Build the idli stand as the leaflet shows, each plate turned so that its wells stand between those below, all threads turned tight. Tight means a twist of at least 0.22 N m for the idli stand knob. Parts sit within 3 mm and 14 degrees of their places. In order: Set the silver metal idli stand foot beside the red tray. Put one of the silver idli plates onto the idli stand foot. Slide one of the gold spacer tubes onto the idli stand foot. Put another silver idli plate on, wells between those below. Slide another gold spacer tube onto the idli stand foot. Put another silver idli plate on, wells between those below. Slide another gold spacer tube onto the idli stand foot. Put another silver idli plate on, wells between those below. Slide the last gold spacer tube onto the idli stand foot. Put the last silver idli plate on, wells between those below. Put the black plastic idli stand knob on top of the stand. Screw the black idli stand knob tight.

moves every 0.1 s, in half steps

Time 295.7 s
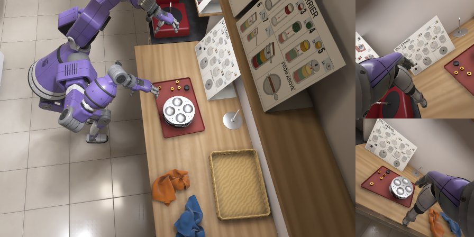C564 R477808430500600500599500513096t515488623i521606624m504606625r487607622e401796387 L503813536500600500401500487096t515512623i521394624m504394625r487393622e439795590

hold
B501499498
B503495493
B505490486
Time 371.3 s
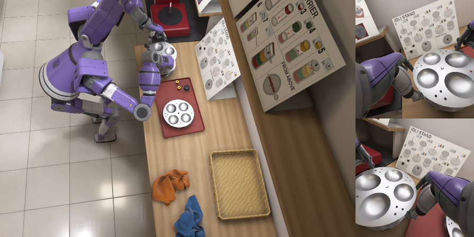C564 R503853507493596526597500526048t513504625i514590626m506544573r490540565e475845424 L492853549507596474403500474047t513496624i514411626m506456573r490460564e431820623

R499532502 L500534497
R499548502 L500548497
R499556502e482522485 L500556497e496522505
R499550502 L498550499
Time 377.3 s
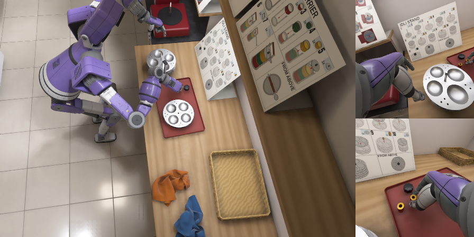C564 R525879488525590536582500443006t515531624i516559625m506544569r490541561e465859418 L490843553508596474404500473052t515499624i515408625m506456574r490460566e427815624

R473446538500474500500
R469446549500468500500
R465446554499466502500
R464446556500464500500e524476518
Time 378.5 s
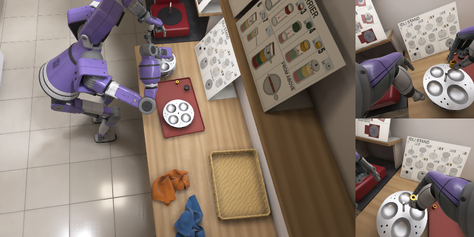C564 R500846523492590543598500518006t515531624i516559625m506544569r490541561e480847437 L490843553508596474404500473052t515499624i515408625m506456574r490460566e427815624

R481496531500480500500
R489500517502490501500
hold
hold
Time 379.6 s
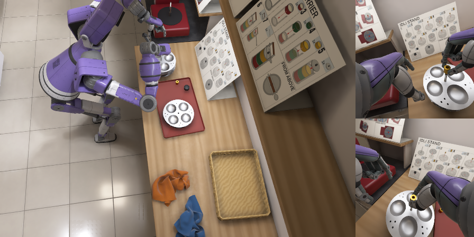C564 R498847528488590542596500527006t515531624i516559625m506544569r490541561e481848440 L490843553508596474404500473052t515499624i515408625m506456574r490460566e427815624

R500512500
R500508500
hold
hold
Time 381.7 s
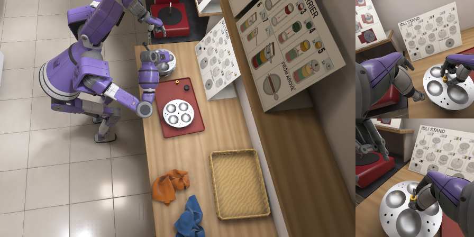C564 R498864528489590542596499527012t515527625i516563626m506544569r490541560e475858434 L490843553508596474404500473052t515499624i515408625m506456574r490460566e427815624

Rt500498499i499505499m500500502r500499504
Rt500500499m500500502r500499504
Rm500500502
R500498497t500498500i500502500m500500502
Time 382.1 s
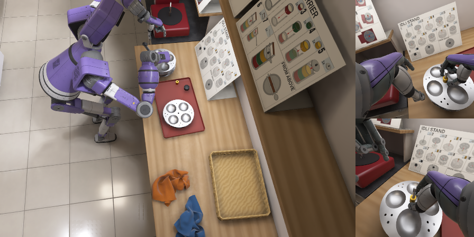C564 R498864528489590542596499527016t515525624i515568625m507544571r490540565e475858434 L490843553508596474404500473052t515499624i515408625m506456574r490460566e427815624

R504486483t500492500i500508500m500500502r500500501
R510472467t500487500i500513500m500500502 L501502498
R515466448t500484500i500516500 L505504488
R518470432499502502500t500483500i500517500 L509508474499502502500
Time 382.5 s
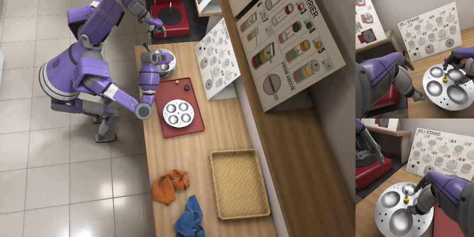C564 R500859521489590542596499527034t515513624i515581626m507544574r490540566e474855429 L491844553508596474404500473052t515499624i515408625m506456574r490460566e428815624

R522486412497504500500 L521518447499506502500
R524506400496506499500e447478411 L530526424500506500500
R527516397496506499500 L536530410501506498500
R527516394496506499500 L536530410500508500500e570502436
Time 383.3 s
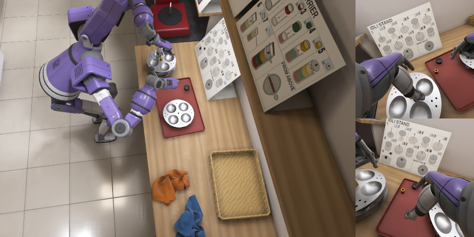C564 R511863477494593537599500517052t515501624i515592626m507544574r490540566e448842396 L504855518504596473401499483052t515499624i515408625m506456574r490460566e455819599

R527516394494506500500 L536530410500506497500
R527516394494506500500 L536530410500508497500
R527518394494508498500 L536532410500508500500
R525516396494508498500 L535530412500508500500
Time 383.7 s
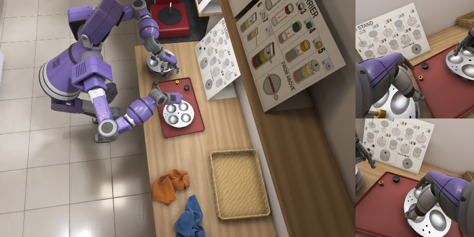C564 R517867454496594533599500512052t515501624i515592626m507544574r490540566e435827388 L512862498502596473401499489052t515499624i515408625m506456574r490460566e463822581

R526516391494508500500 L536528410498508499500e523512414
R527516394494508500500 L536528410498506499500e517510412
R526516399496508499500 L537528413498506499500e510516414
R524516400496508499500 L535528415498508499500e505518410
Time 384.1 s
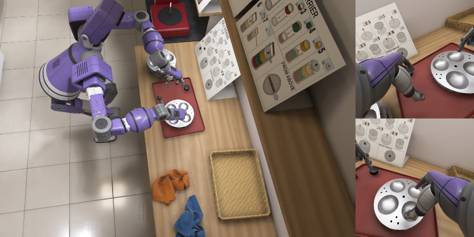C564 R522870431498595530600500507052t515501624i515592626m507544574r490540566e429818387 L520868478501596473400499494052t515499624i515408625m506456574r490460566e467825561

R520514417496506499500 L528522432500506497500e501514425
R515510442496504499500 L520518451e497510448
R508504472 L512508476
L505502494498500499500
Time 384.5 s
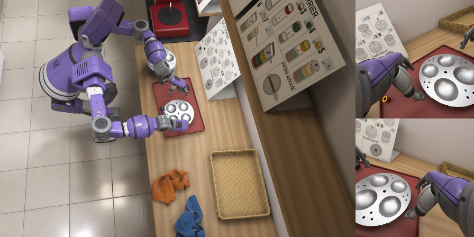C564 R526872417499596528600500504052t515501624i515592626m507544574r490540566e429818387 L524872467500596473400500497052t515499624i515408625m506456574r490460566e467827548

R500500500
hold
hold
hold
hold
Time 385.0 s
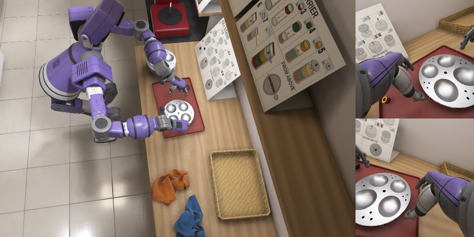C564 R526872417500596527600499503052t515501624i515592626m507544574r490540566e429818387 L524872467501596472400500497052t515499624i515408625m506456574r490460566e467827549

R499514502 L500514497
R500530503499502502500 L501528496
R499538504 L500538494
R500534506 L500538494
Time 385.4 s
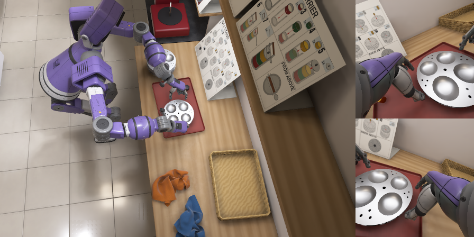C564 R526878418499596527600500503052t515501624i515592626m507544574r490540566e430820387 L524879466501596472400500497052t515499624i515408625m506456574r490460566e466830548

R499524510 L499524492
R500514513t500504500i500498500 L500512487t500497500i500502500
R500504513t500505500i500496500 L500504487t500495500i500505500
R501500508i500496500 L501500490t500495500
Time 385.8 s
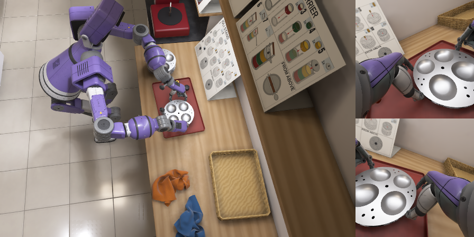C564 R526881420499596527600500503048t514504624i515590625m507544574r490540566e431821387 L524881464501596472400500497048t514496624i515410625m506456574r490460566e466832545

Rt501502500i501500500 Lt501498500i500501500
Ri501500500r500500499 Lt501498500i500501500m500500499r500500499
Rm500500499 Lt502498500m500500498
Li501502500r500500498
R500496503 L498496499
R498480506 L496480502
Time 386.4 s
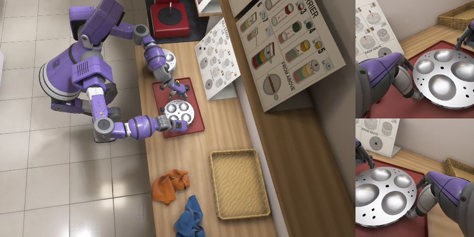C564 R526881420499596527600500503048t513504624i515591625m507544573r490540565e431821387 L525881464501596472400500497048t513496624i514410625m506456573r490460565e466832545

R496464515501498498500 L495464509
R490454536501496498500 L486454532500498500500e506470539
R485454561500494500500 L476456556500496500500e507468563
R480454580500494500500 L471454575500494500500e503472581
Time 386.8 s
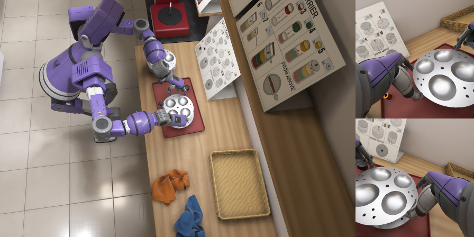C564 R524872427499596527600500505048t513504624i514592625m507544573r490540565e430819387 L522873471502596473400501495048t513496624i514410625m506456573r490460564e467827553

R478454591502494501500 L465452585499494502500e496474591
R476452597502492501500 L461452593499494502500e491476594
R474452599500490500500 L461454593500492503500e484476594
R476454597500492500500e547560519 L462454591502492501500e479472587
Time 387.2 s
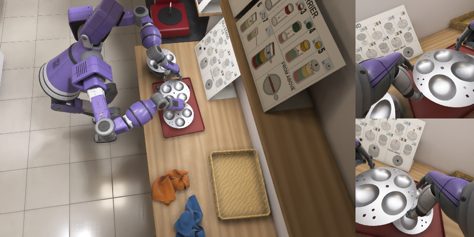C564 R519863447497596527599500510048t513504624i514592625m507544573r490540565e435827388 L514863490503596472401500490048t513496624i514410625m506456573r490460564e465822574

R476452597503492500500 L462452591502492501500e472472586
R474452599502492501500 L464452592500494500500e466474584
R474454599500492500500 L464454592499494502500
R476456600500490500500 L462456594500492503500
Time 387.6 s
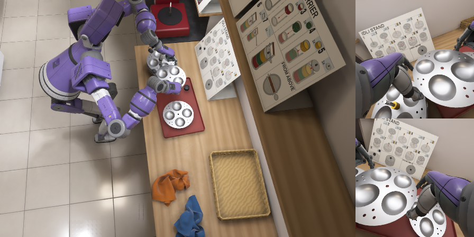C564 R513853467496596527599500515048t513504624i514592625m507544573r490540565e449838396 L507853510505596472401501484048t513496624i514410625m506456573r490460564e458817592

R475460604500490500500 L460460597502492501500
R473470606500492500500 L460468597502492501500e443486577
R472478607500490500500 L459478599502492501500
R473488603500490500500 L460490597500494500500
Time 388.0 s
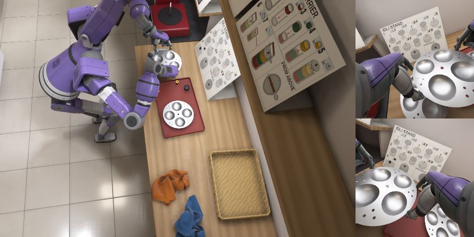C564 R508846489494596526598500522048t513504624i514592625m507544573r490540565e466842412 L498846532507596473403500478048t513496624i514410625m506456573r490460564e446815609

R473494600500492500500 L461496593499494502500
R478498578500494500500 L471498572500494503500e438502552
R483498557502494501500 L477498552502496501500
R491498529 L488498524
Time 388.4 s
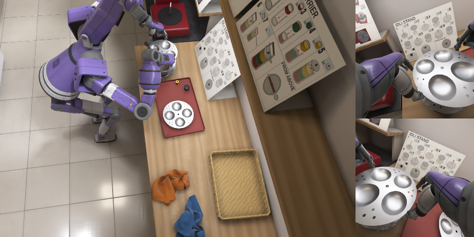C564 R503846506493596526596500527048t513504624i515592625m507544573r490540565e476843426 L492846548507596473404500473048t513496624i514410625m506456573r490460564e432816621

hold
R500500503
L500500497500500500500
hold
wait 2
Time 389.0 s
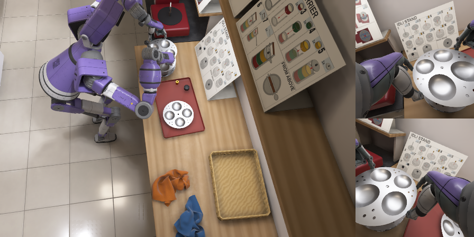C564 R503845508492596526596500527048t513504624i514592625m507544573r490540565e477843427 L492846549508596474404500473048t513496624i514410625m506456573r490460564e431816622

R499514502 L498512499
R497526500 L498524499
R499528502 L498528499
R499522502 L498522499
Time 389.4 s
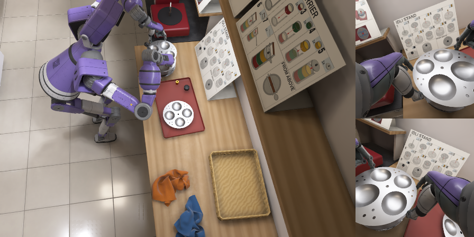C564 R503850508492596526596500527048t513504624i514592625m507544573r490540565e475846426 L491850549507596474404500473048t513496624i514410625m506456573r490460564e431819622

R499512502 L500512497
hold
R499500502
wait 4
R499500502 L498500499
R499502502
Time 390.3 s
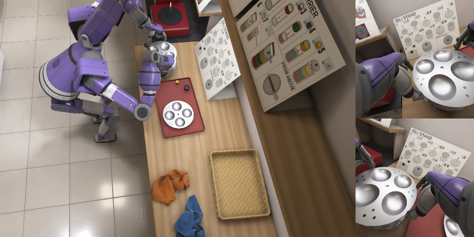C564 R503851508492596526596500527048t513504624i514592625m507544573r490540565e475847425 L491851549507596474404500473048t513496624i514410625m506456573r490460564e431820622

L500502497
R499504502 L500504497
R499506502 L500506497
R499506502 L500506497
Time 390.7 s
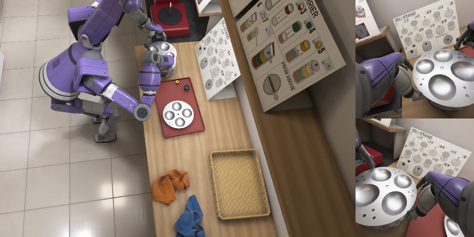C564 R503852508492596526596500527048t513504624i514592625m507544573r490540565e475847425 L491852549507596474404500473048t513496624i514410625m506456573r490460564e431820623

hold
hold
hold
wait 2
R499516502 L500516497
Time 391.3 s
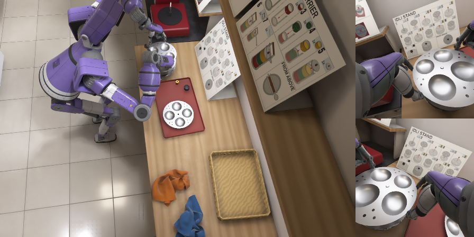C564 R503853508492596526596500527048t513504624i514592625m507544573r490540565e474847425 L491853549508596474404500473048t513496624i514410625m506456573r490460564e431820623

R499532502 L498532499
R500538500 L498538499
R499536502 L500536497
R499530502 L500528497e499508502
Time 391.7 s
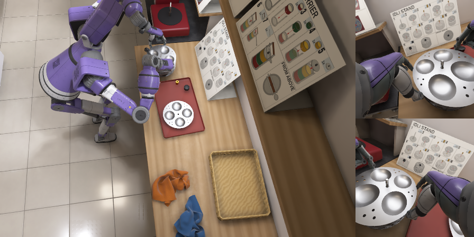C564 R503861508492596526596500527048t513504624i514592625m507544573r490540565e472851423 L491861549507596474404500473048t513496624i514410625m506456573r490460564e430824623

R500522500m500500499r500501499e492504491 L498520499t502497501i501503501
R501510496t502501501r500501500 L497510503t502499501i501502501
R502504491t502499500i501500500m500500501r500500501 L498504509t502501500i501500500m500500501r500500501
R503502484t501497500i500501500 L494502516t501503500i500498500m500500502r500500502
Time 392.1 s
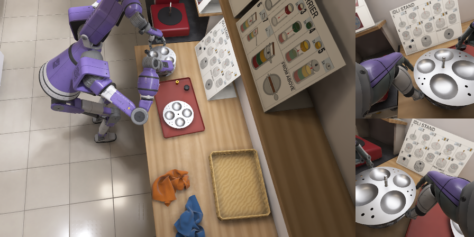C564 R503863506492596526596500527048t515504624i515591625m507544573r490540565e470852421 L491863551508596473404500473047t515496624i515411625m506456573r490460565e429825624

R506502481m500500502 L494502519i500497500
R504500485 L497500513
Lt500501500
L500500500
hold
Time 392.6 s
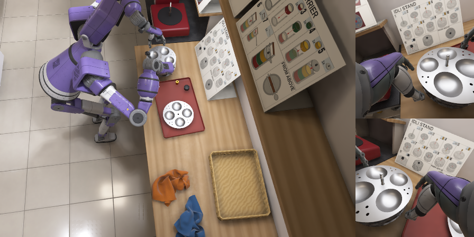C564 R504863504492596526596500527051t514502624i515592625m507544574r490540566e469851418 L490863553508596473404500473051t515498624i515408626m506456574r490460566e426825625

hold
hold
R505480494500502500500 L499480504
R510466488503506500500t500504500i500497500 L498458506
R522486480506516500500t500510500i500491500 L499438504
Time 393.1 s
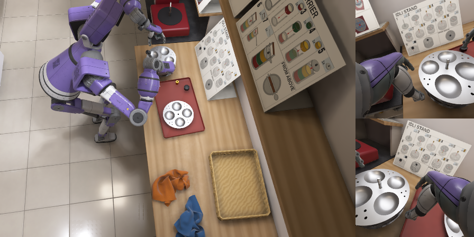C564 R506859502493596528597500524048t514503624i515590625m507544574r490540566e469850418 L490857554508596473404500473051t515498624i515408626m506456574r490460566e426823626

R536514473509526502500t500513500i500487500 L500426503
R543534471512532502500t500512500i500488500 L501432498
R544544472513536500500t500511500i500488500 L503448497e508466494
R546546473513536500500t500499500i500499500 L501472498e505478497
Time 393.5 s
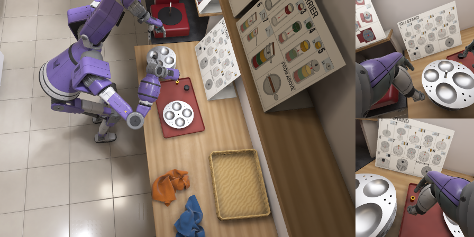C564 R515866496500593537600500499026t514518624i515575625m507544574r490540566e465853415 L490844553508596474404500473051t515498624i515408626m506456574r490460566e427816624

R543544474511532499500t500499500i500499500m500500499 L500490500
R534536479510528498500t500501500i500497500m499500500
R523524485507520498500
R512512492t501505500i500496500
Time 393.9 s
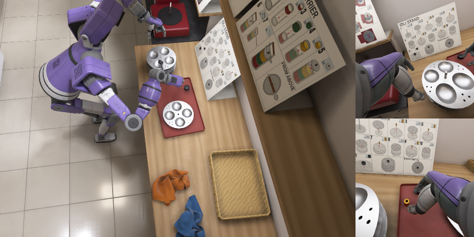C564 R522873492508590542598500481025t515518624i515573625m506543574r490540566e462857413 L490843553507596473404500473051t515498624i515408626m506456574r490460566e427816624

R504504498t501501500i500499500
R500500500500502500500t500501500i500499500m501500499
Rt500501500i500499500m501500500
hold
Ri500498500m500500499r500500499
Rt500502500i500499500m500500501r500500501
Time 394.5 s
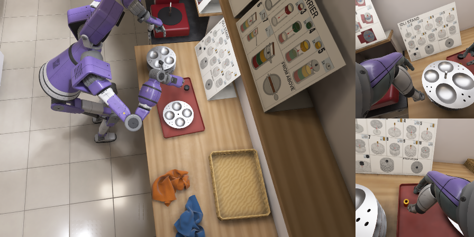C564 R522873492508590542598500480022t515520624i515571625m507543573r490540565e461858413 L490843553507596473404500473051t515498624i515408626m506456574r490460566e427816624

Rt500501500i500499500m499500500r500501500
Rt500501500i500499500r500500499
Rt500501500i500501500m500500501r500500501
R502502501t500502500i500498500r500500501
R502514507i500497500m500501500r500500501
R501526514t500504499i500495499m500500498r500500498
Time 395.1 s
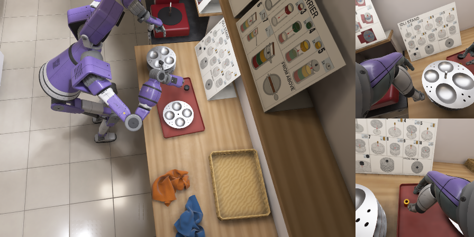C564 R522874493508590542598500481019t515523624i515570625m506543574r490540566e461858414 L490843553508596473404500473051t515498624i515408626m506456574r490460566e427816624

R500534518t499500500i499500500m500501500r500500499
R501534517t500504499i500496499m500500499r500500499
R504530514t500500501i500501500m500500501r500500501
R502524513t500501500i500498500e499508504
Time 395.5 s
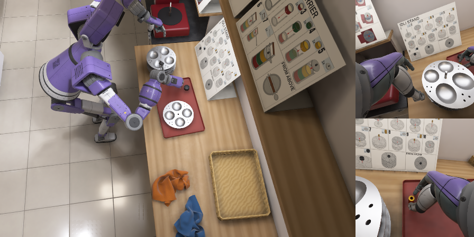C564 R523881497508590542598500481015t515525624i515567625m506544573r490540565e461862417 L490843553507596473404500473051t515498624i515408626m506456574r490460566e427816624

R502514507t500502500i500498500m500500498r500500498
R500506503t500504500i500497500m500500501r500500501
Rt500504500i500496500m500500501r500500501
Rt500503500
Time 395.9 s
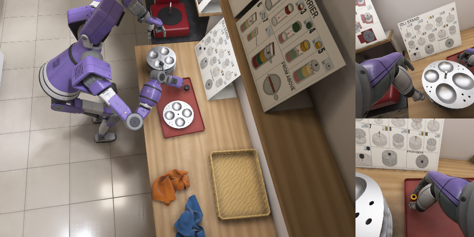C564 R523883498508590542598500481011t515528624i516565625m506543574r490540566e461862417 L490843553507596473404500473051t515498624i515408626m506456574r490460566e427816624

Rt500504500i500497500
Ri500496500
Rt500503500
Rt500504500i500496500
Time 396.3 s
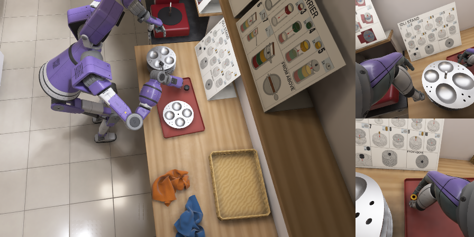C564 R523883498508590542598500481006t515531624i515561625m506543574r490540566e461862417 L490843553507596473404500473051t515498624i515408626m506456574r490460566e427816624

Rt500502499i500498499r500500499
Rt500503499i501497499m500500497r500500497
R500498500t500505499i501495499
R500482500500498500500m500500497r500500497
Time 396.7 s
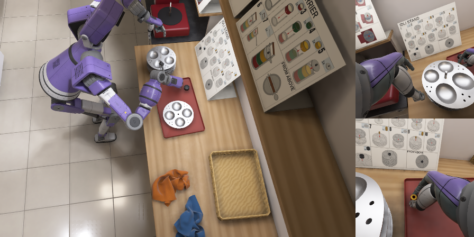C564 R523883498508590542598500481005t515532624i516561625m506544572r490540564e461862417 L490843553507596473404500473051t515498624i515408626m506456574r490460566e427816624

R497462503m500500497r500500497
R491444511500496500500
R485430521500492500500
R478418529500486500500
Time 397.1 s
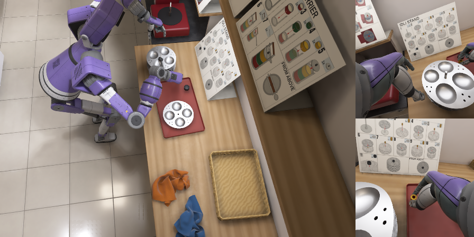C564 R521872500507590543599500484005t515532624i516560626m507544569r490540561e465859419 L490843553507596473404500473051t515498624i515408626m506456574r490460566e427816624

R472416534500484500500e536466523
R465418541500482500500
R459426549500478500500
R454440558500474500500
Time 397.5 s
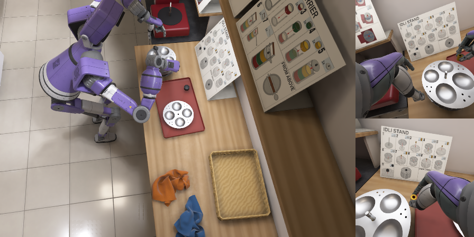C564 R513855509501590543600500498005t515532624i516560626m507544569r490540561e473852426 L490843553507596474404500473051t515498624i515408626m506456574r490460566e427816624

R450450562500472500500
R446458567500470500500
R447466565500470500500
R457484550502476501500
